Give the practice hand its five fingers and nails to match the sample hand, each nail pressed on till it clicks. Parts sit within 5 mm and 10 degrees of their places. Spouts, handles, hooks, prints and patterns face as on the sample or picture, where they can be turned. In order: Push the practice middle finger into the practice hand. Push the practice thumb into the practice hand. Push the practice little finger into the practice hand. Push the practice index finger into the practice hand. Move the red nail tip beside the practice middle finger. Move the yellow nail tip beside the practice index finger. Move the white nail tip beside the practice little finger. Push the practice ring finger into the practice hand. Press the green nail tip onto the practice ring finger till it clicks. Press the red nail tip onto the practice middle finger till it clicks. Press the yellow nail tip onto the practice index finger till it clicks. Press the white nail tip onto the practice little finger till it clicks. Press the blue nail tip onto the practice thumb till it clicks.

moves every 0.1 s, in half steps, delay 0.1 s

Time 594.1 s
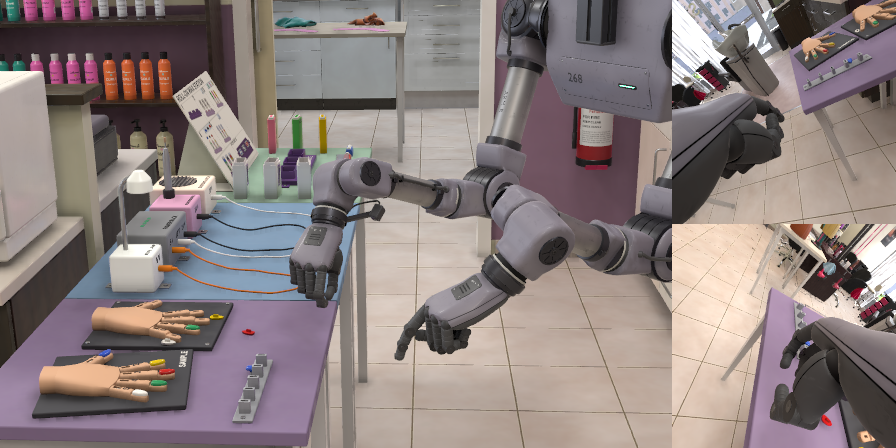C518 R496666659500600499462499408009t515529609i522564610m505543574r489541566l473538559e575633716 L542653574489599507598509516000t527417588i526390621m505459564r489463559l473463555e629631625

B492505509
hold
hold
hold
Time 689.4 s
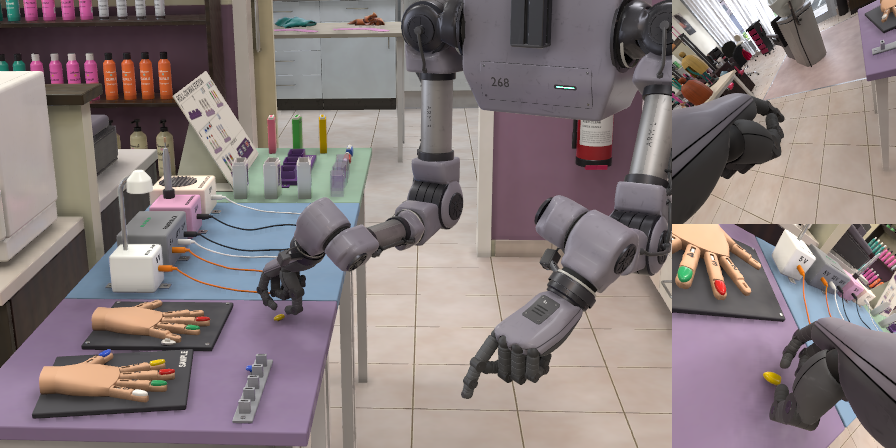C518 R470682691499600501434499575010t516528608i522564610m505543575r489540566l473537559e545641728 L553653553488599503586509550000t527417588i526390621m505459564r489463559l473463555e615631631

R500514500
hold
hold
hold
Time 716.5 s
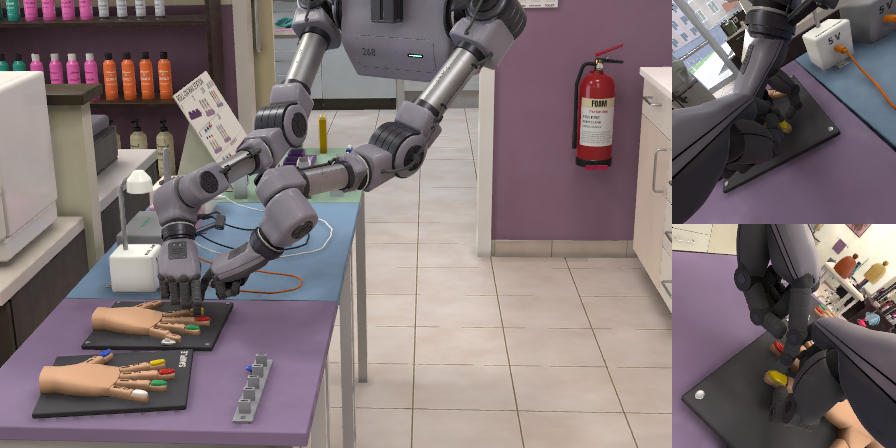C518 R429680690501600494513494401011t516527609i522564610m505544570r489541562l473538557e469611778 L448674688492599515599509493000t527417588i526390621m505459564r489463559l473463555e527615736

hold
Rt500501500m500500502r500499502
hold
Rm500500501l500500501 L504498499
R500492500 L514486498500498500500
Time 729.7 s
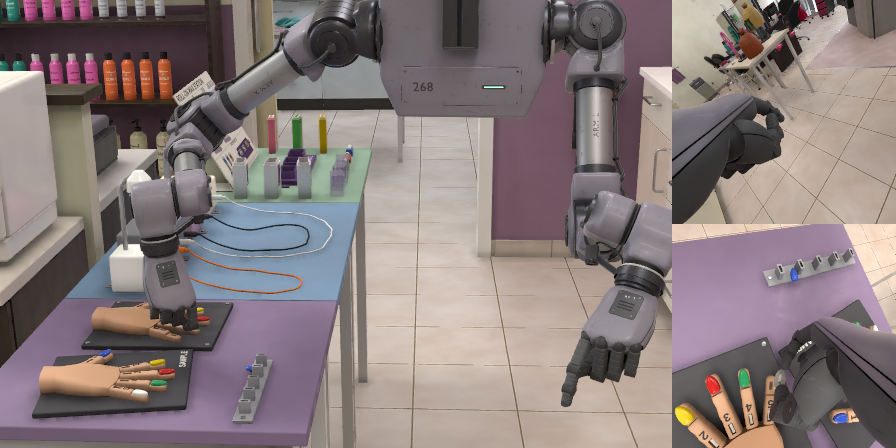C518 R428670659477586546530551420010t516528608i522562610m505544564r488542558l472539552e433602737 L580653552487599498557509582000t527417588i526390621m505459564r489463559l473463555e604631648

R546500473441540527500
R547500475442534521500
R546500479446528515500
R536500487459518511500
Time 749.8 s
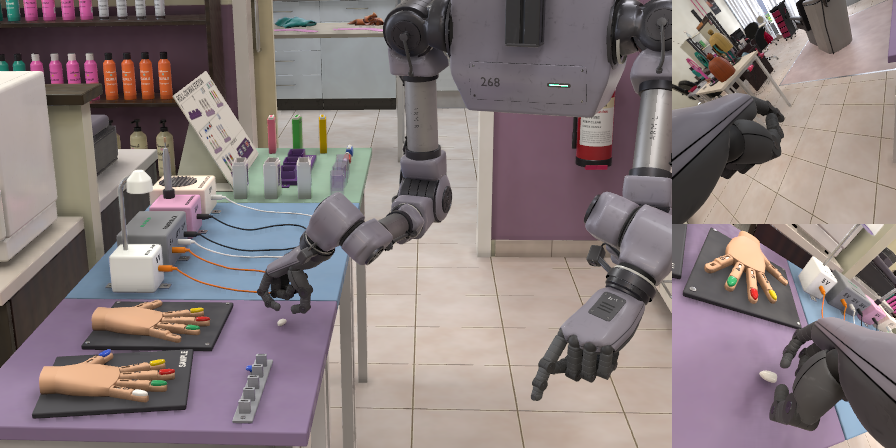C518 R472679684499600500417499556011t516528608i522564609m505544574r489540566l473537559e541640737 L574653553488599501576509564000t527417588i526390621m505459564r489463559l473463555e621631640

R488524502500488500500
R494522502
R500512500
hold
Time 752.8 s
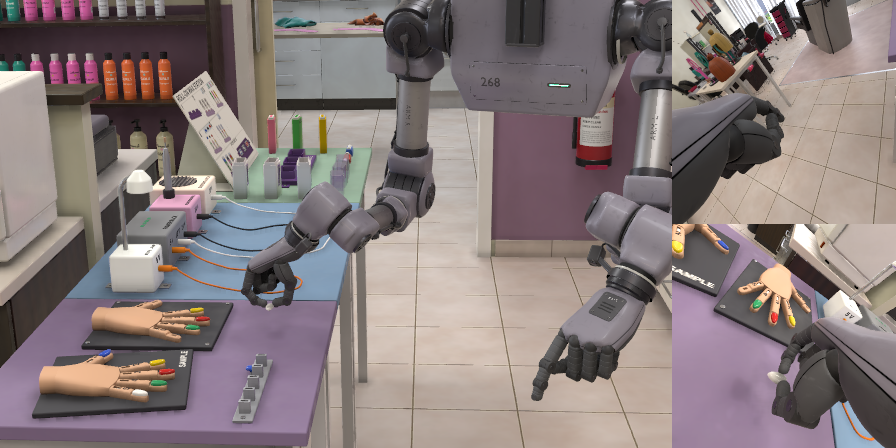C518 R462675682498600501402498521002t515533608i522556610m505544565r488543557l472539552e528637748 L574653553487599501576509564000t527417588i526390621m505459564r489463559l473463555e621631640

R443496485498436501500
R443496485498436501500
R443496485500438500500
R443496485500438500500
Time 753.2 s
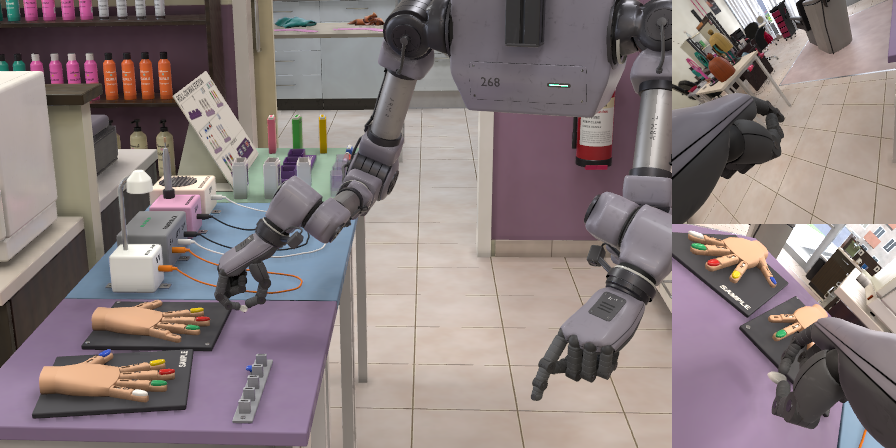C518 R450674679498600500404498473002t515533608i522556610m505544565r488543557l472539552e508628761 L574653553487599501576509564000t527417588i526390621m505459564r489463559l473463555e621631640

R442496483497436499500
R445498484497438499500
R445498484500436500500
R448498483500442500500
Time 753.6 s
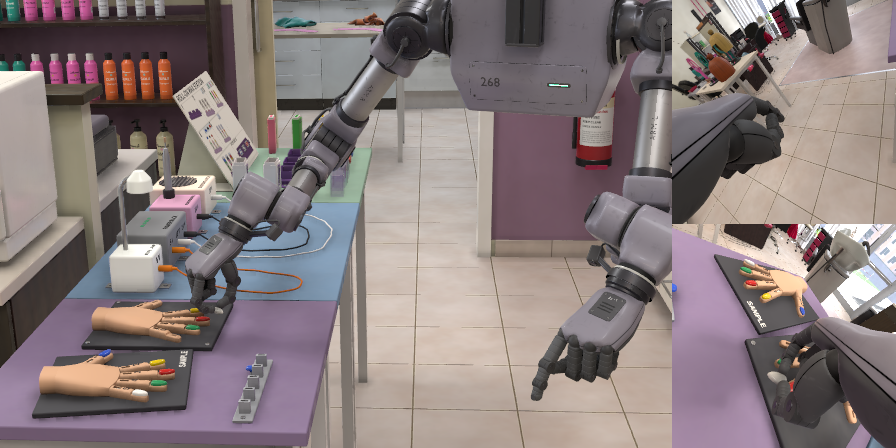C518 R438674675499600500427499432002t515533608i522556610m505544565r488543557l472539552e488613767 L574653553487599501576509564000t527417588i526390621m505459564r489463559l473463555e621631640

R458496486497456499500
R472496492497470499500
R486498496498484501500
hold
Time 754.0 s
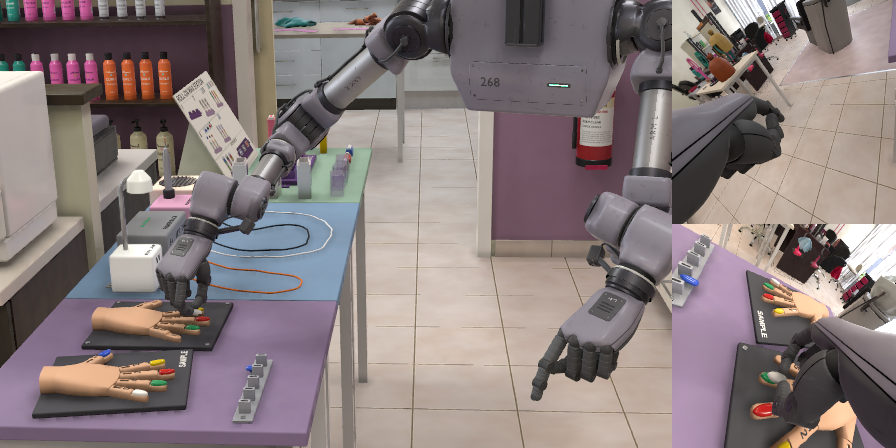C518 R430673673499600499451499413002t515533608i522556610m505544565r488543557l472539552e480607765 L574653553487599501576509564000t527417588i526390621m505459564r489463559l473463555e621631640

R500500500
hold
hold
R501502497
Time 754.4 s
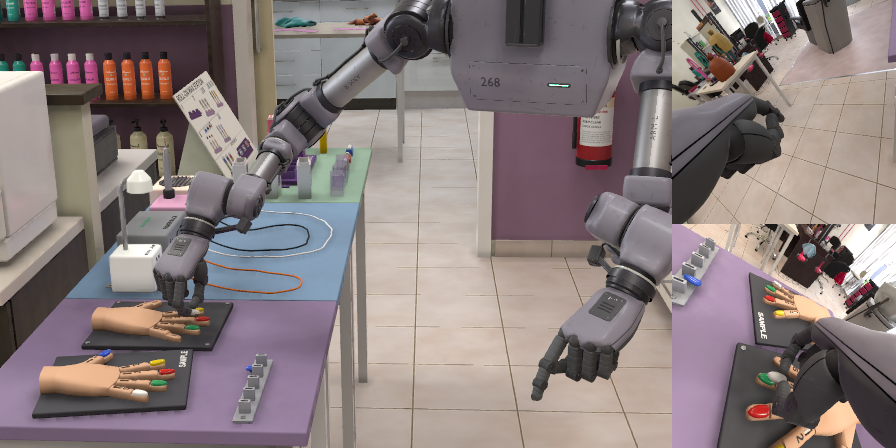C518 R429673673499600498451498413002t515533608i522556610m505544565r488543557l472539552e480607765 L574653553488599501576509564000t527417588i526390621m505459564r489463559l473463555e621631640

R503502495 B500500499
R502500493500498500500 B500500497
R502500493 B500500496
R501500491500498500500 B501500495
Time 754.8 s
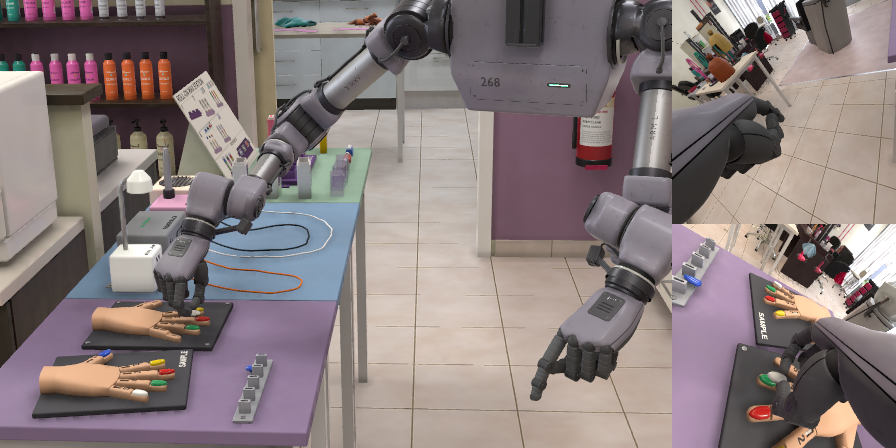C518 R430673673499600498452498413002t515533608i522556610m505544565r488543557l472539552e481608765 L573653553488599501576509564000t527417588i526390621m505459564r489463559l473463555e621631640

R504500486 B501500494
R505500482500498500500 B500500492
R505500482502496499500 B500500491
R505500482502496499500 B500500490
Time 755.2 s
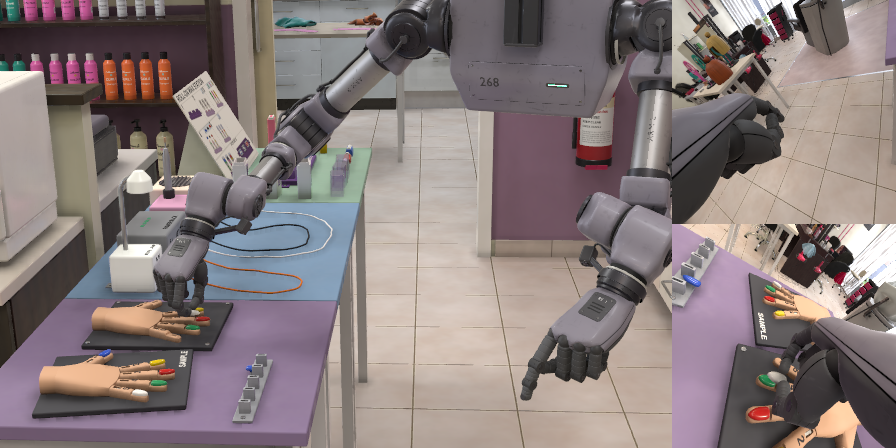C518 R429673673499600499451498413002t515533608i522556610m505544565r488543557l472539552e483612763 L570653553488599502578509562000t527417588i526390621m505459564r489463559l473463555e619631639

R505500475500496500500 B501500489
R506500473500494500500 B501500488
R508500472500494500500 B501501488
R508500472500494500500 B500501487
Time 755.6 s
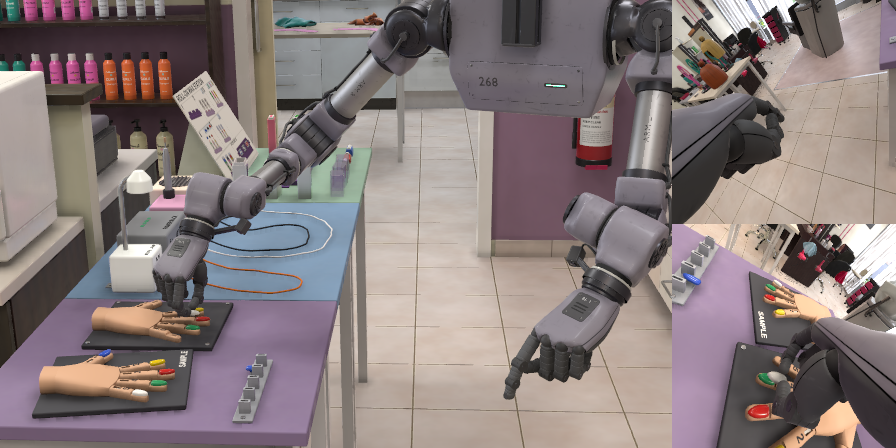C518 R429673673499600499452499412002t515533608i522556610m505544565r488543557l472539552e487617761 L564653554488599502580509560000t527417588i526390621m505459564r489463559l473463555e616631638

R509500470500494500500 B500500485
R508500466500494500500 B501500484
R507500464500494500500 B501500483
R511498461500494500500t502504499i500495497 B501500483
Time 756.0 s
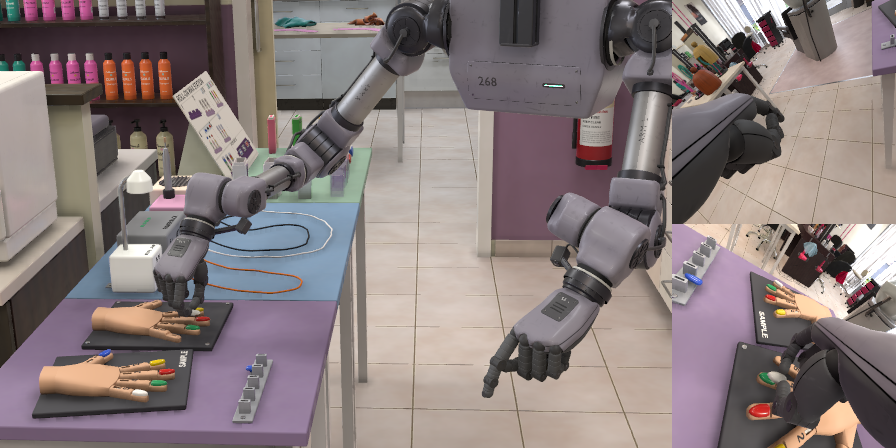C518 R429673673500600499452499413002t515533608i522556610m505544565r488543557l472539552e491622758 L557653555488599503582509556000t527417588i526390621m505459564r489463559l473463555e613631636

R513500460500492500500 B501501482
R511500461500492500500 B501501481
R511500457500492500500 B501500480
R511500457501492502500 B501500480
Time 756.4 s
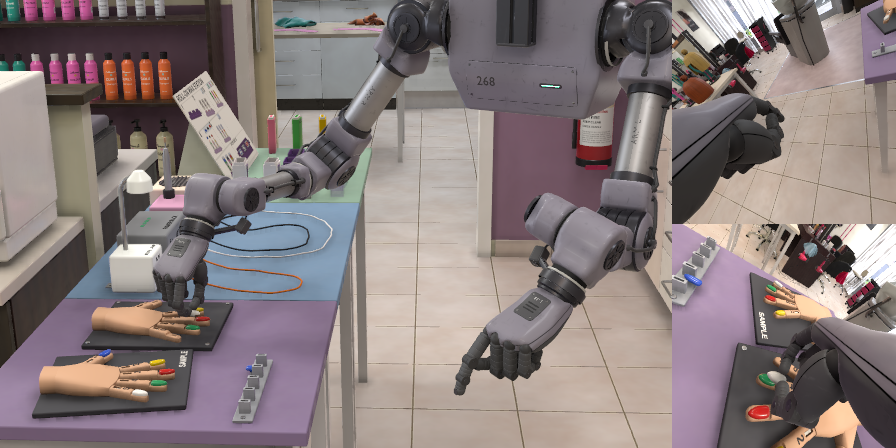C518 R430673672500600499452499413002t516533609i522555609m505544565r488543557l472539552e496627753 L549653556488599503585509551000t527417588i526390621m505459564r489463559l473463555e609631635

R511500457501492502500 B501501479
R513500454500492500500 B501501478
R514500451500492500500 B501500478
R512500452500490500500 B501500478
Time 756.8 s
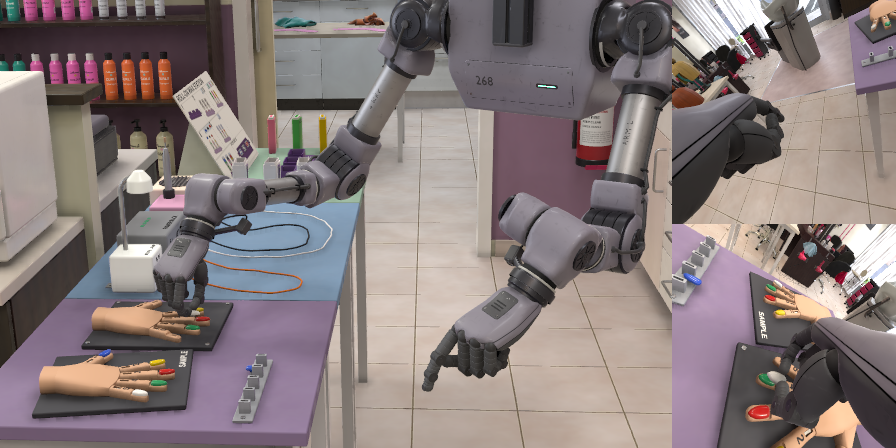C518 R429673672499600499451499413002t516533609i522555609m505544565r488543557l472539552e501630748 L539653559488599504589509546000t527417588i526390621m505459564r489463559l473463555e604631633

R514500451500490500500t500505498 B501501477
R515500449500490500500 B501501476
R515500449500490500500 B501500476
R513498450500492500500 B501500476
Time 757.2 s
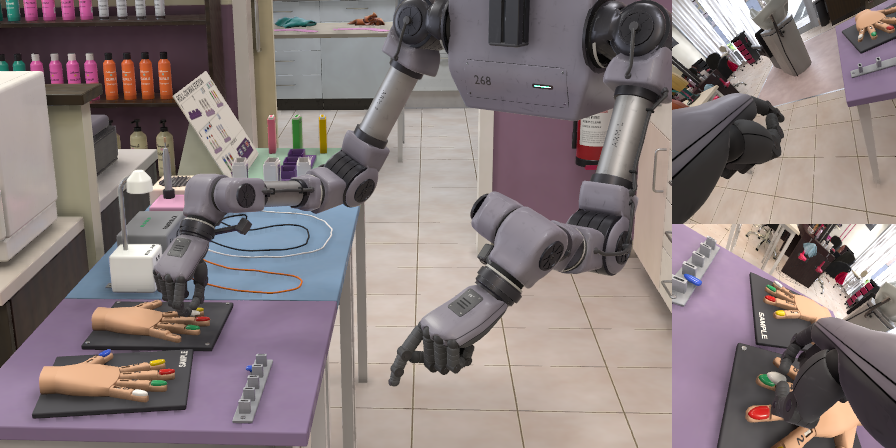C518 R430673672499600499452499412002t515533609i522555609m505544565r488543557l472539552e505632742 L528653563489599505592509539000t527417588i526390621m505459564r489463559l473463555e598631632

R513500450500492500500 B501501476
R514500445500490500500 B501501475
R514500445500490500500 B501501475
R515498447500490500500 B501500475
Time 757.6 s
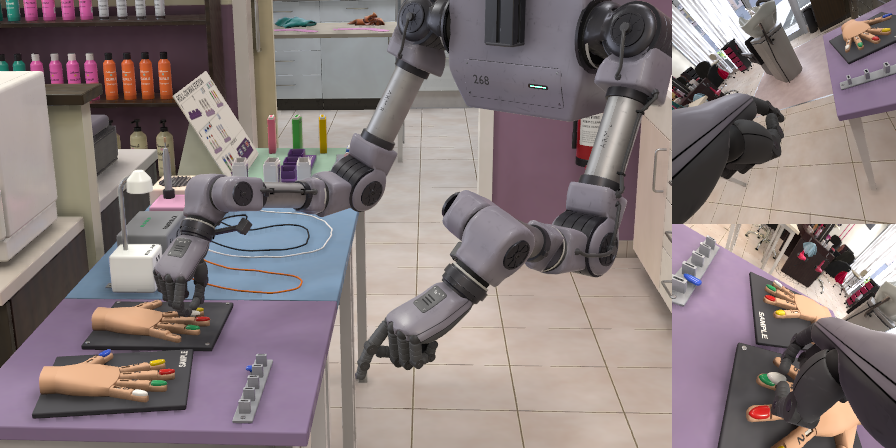C518 R430673672499600499451499413002t515533609i522555609m505544565r488543557l472539552e508632736 L517653567489599506594509532000t527417588i526390621m505459564r489463559l473463555e592631631

R515500449500490500500 B501500475
R515500447500490500500 B501500475
R515500447500490500500 B501501475
R515500447500490500500 B501501476
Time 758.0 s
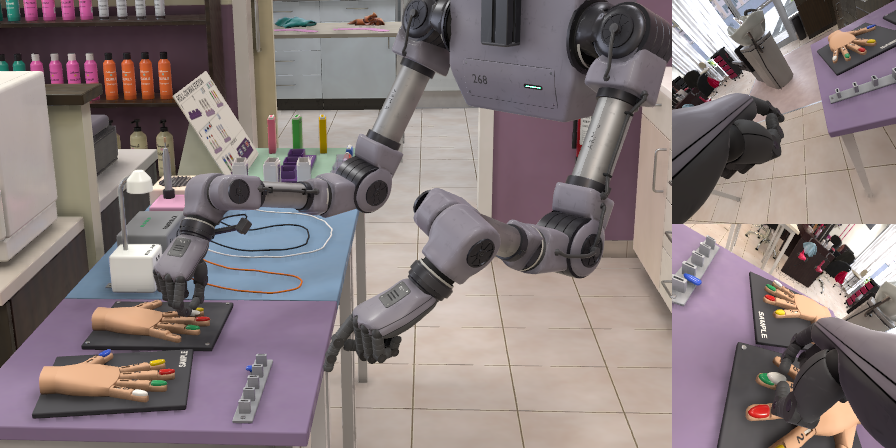C518 R429673673499600499451499413002t515533609i522555609m505544565r488543557l472539552e511631732 L506653573489599507596509525000t527417588i526390621m505459564r489463559l473463555e586631631

R515500447500490500500 B501501475
R513500450500490500500 B501500476
R513500450500490500500 B501500476
R514500451500492500500 B501501477
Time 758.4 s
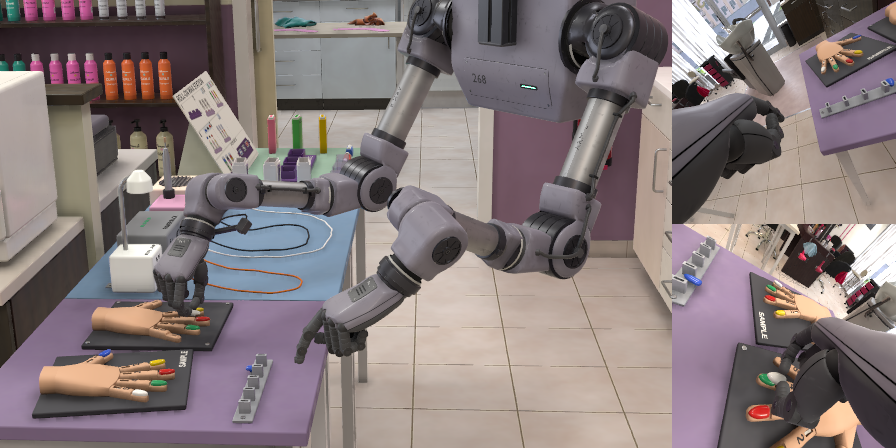C518 R430673673499600499452499412002t515533609i522555609m505544565r488543557l472539552e513629728 L496653579490599507598509518000t527417588i526390621m505459564r489463559l473463555e580631631

R516500451500492500500 B501501477
R514500451500490500500 B501501477
R511500455500490500500 B501500477
R511498455500492500500 B501500479
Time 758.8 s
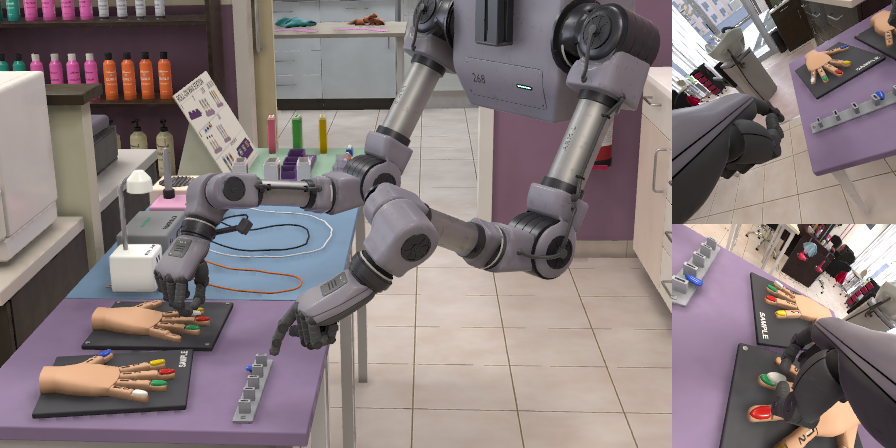C518 R430673673500600499452499413002t515533609i522555609m505544565r488543557l472539552e514627725 L487653585491599508599509511000t527417588i526390621m505459564r489463559l473463555e574631631

R513500454500492500500 B501500479
R513500456500492500500 B501501480
R512500458500492500500 B501501480
R511500461500492500500 B501501481
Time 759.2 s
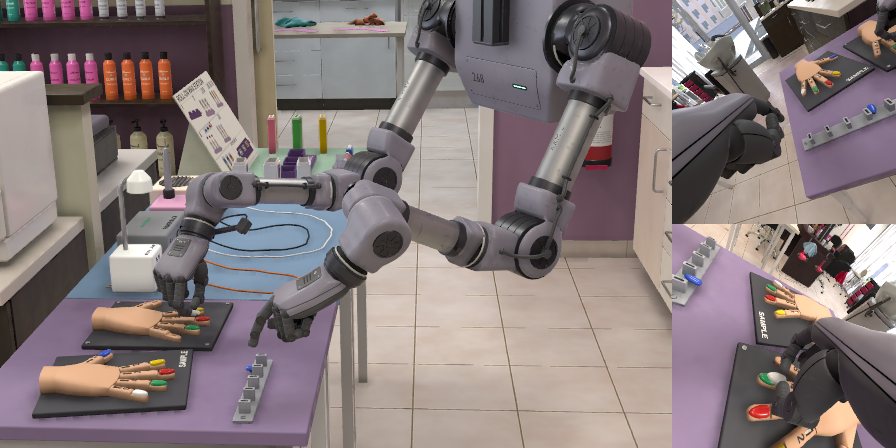C518 R430673673500600499452499413002t515533609i522555609m505544565r488543557l472539552e515625722 L479653592491599509600509504000t527417588i526390621m505459564r489463559l473463555e570631632

R509498462498492501500t501506497i500496498 B501500482
R509500463500494500500 B501500483
R510502465500494500500 B501500484
R509498468500494500500 B501500485
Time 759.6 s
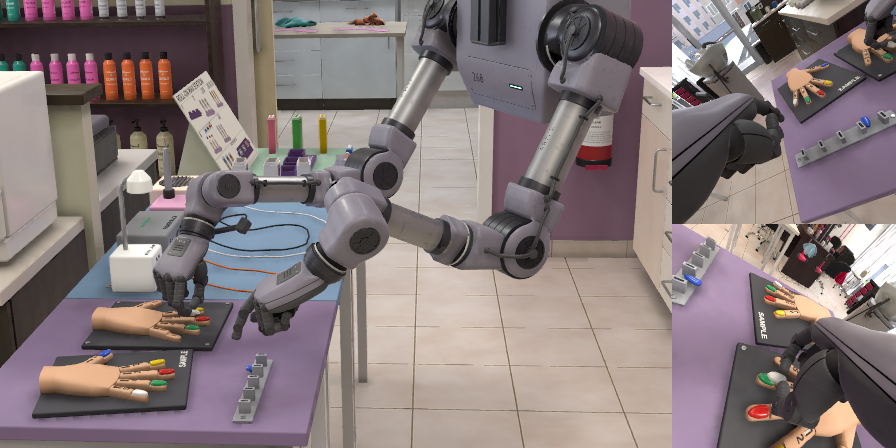C518 R429673673500600499451499413002t515533609i522556610m505544565r488543557l472539552e515622721 L473653598492599509600509499000t527417588i526390621m505459564r489463559l473463555e565631633

R509498468500494500500 B501501485
R507500470500494500500 B500501486
R508502472500496500500 B500500487
R507500477500496500500 B501500489
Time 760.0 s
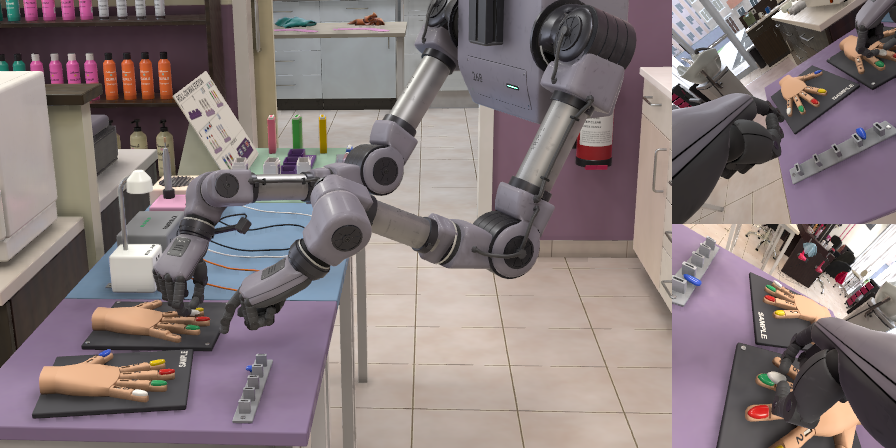C518 R430673672500600499452499413002t515533609i522556610m505544565r488543557l472539552e515620720 L468653602492599509599509494000t527417588i526390621m505459564r489463559l473463555e562631634

R506500479500496500500 B501500490
R503498478500496500500 B500500490
R505500482500496500500 B500500491
R505502488 B500500493
